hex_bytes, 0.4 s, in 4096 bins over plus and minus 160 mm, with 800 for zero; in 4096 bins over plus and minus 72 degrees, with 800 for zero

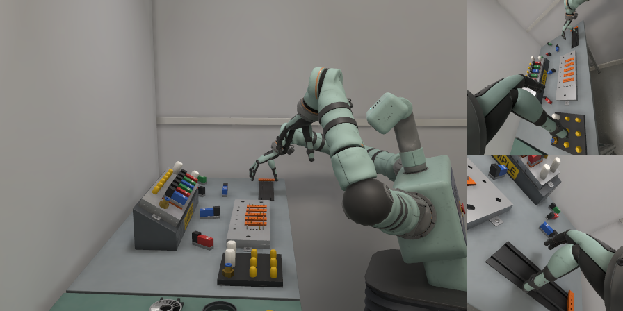R 117 480 1694, 0 100 0, -99 0 10, 80, tips 13 -7 104, 18 85 105, 4 86 105. L 157 251 1107, 0 100 0, 59 0 -80, 81, tips 13 10 103, 18 -89 104, 3 -90 105. Base. Camera 549, 0 22 97, 100 0 0

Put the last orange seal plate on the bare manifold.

3617D884280180880A0268008008008008008008008008008057FE7FF800800800000800800800800800800800800800800800800
